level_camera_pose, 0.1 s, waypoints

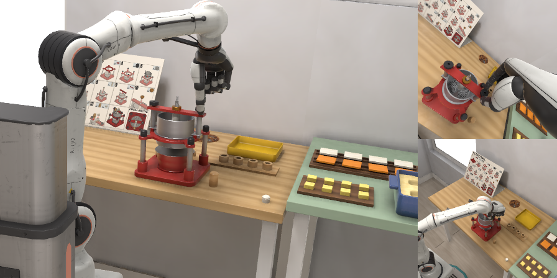R 8 375 1515, 0 100 0, 16 0 99, 9, tips 19 44 177, 24 86 178, 10 63 99, -14 59 88, -31 58 79. Base. Camera 596, 2 30 95, 100 -8 0
R502594629500600500516500599009t500500500i500500500m500500500r500500500l500500500 B500500500

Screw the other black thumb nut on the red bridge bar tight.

R502593629500600499516501599010t503498500i498502500l501500500 B500501500
